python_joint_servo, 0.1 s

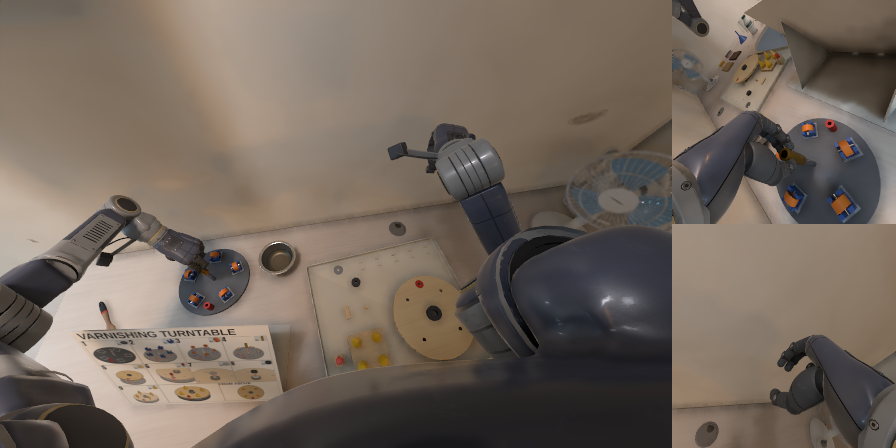R joints 74 47 -65 135 7 -100 44, 433 -365 422, 35 -24 -91, 74 -52 42, 36, tips 15 21 124, 23 72 125, 7 72 125, -10 40 66, -22 39 59. L joints 41 70 -103 40 115 -90 -132, 481 307 136, 1 1 -100, 60 80 1, 12, tips 16 -30 124, 24 -57 126, 6 -57 125, -10 -43 56, -22 -42 51. Torso joints 688. Base. Head -17 57. Camera 100 -21 786, 52 -16 -84, -30 -95 0
right.servo_j([1.297, 0.812, -1.131, 2.351, 0.123, -1.745, 0.773])
right.gripper.move(0.036)
right.move_thumb(0.015, 0.021, 0.124)
right.move_index(0.023, 0.072, 0.125)
right.move_middle(0.007, 0.072, 0.125)
right.move_ring(-0.010, 0.040, 0.066)
right.move_little(-0.022, 0.039, 0.059)
left.servo_j([0.724, 1.230, -1.793, 0.696, 2.012, -1.570, -2.302])
left.gripper.move(0.012)
left.move_thumb(0.016, -0.030, 0.124)
left.move_index(0.024, -0.057, 0.126)
left.move_middle(0.006, -0.057, 0.125)
left.move_ring(-0.010, -0.043, 0.056)
left.move_little(-0.022, -0.042, 0.051)
torso.move(0.688)
base.move(0.000, 0.000, 0.000)
head.move(-0.305, 0.996)

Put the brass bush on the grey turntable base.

right.move_ring(-0.010, 0.040, 0.065)
right.move_little(-0.021, 0.039, 0.059)
left.servo_j([0.689, 1.184, -1.786, 0.621, 1.993, -1.553, -2.346])
left.gripper.move(0.000)
left.move_thumb(0.017, -0.041, 0.121)
left.move_index(0.023, -0.051, 0.124)
left.move_middle(0.006, -0.051, 0.122)
left.move_little(-0.021, -0.041, 0.051)
